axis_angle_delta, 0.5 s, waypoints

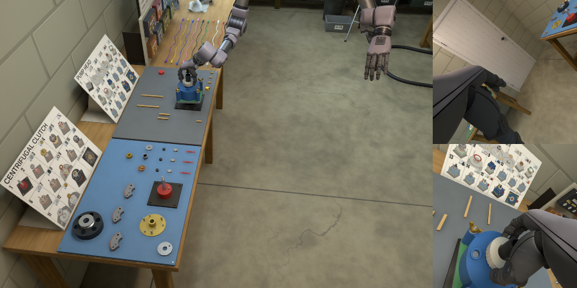R 433 -432 137, 0 0 -100, -23 -97 1, 56, tips 15 12 124, 24 82 126, 5 83 125, -12 43 56, -28 40 51. L 523 386 408, 26 20 -94, -95 24 -21, 96, tips 15 12 123, 26 -105 124, 5 -106 125, -16 -106 122, -40 -102 103. Base. Camera 1867 171 1213, -68 -22 -70, -30 95 0

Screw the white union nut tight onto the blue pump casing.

right position: -0.3 0.1 -0.1; rotation: 0.00 0.00 1.00 64.6; gripper: 6.5; thumb: 0.0 -0.5 0.0; index: 0.0 0.4 0.0; middle: 0.0 0.4 0.0; ring: 0.0 -0.1 0.5; little: 0.0 -0.1 0.4
left position: -0.1 0.0 0.0
base: 0.0 0.0 0.0
